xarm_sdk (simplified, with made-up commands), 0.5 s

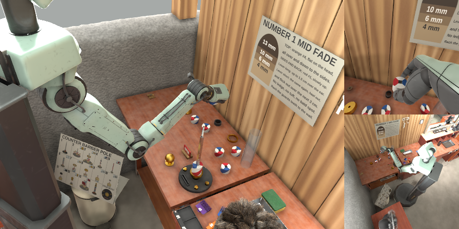R 763 -215 1019, 44 25 -86, 74 -65 19, 26, tips 20 25 149, 20 86 150, 8 55 75, -14 52 67. Base. Camera -323 -575 1836, 68 37 -64, 51 -86 5
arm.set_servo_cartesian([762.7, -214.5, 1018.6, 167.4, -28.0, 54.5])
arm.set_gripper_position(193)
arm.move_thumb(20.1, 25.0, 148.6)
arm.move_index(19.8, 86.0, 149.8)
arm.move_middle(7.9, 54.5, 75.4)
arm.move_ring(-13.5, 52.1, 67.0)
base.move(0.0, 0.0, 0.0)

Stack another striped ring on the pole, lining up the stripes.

arm.set_servo_cartesian([630.7, -251.7, 1091.3, 168.1, -27.8, 49.6])
arm.set_gripper_position(78)
arm.move_thumb(20.4, 34.6, 147.2)
arm.move_index(20.9, 77.2, 148.2)
arm.move_middle(7.9, 53.9, 76.0)
arm.move_ring(-13.5, 52.2, 67.0)
base.move(0.1, 0.0, 0.0)
